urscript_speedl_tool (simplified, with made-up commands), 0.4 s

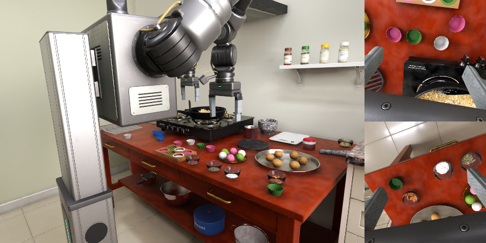R 147 163 813, 0 100 0, -59 0 80, 110. L 38 154 1290, 0 100 0, -59 0 81, 110. Base. Camera 451, -1 21 98, 100 4 0

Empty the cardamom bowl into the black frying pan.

right: speedl(in_tool([0.000, 0.000, 0.000, 0.00, 0.00, 0.00]), a=5)
right: rq_move(0)
left: speedl(in_tool([0.000, -0.001, -0.001, 0.00, 0.00, 0.00]), a=5)
left: rq_move(0)
set_base([0.204, -0.020, -0.515])
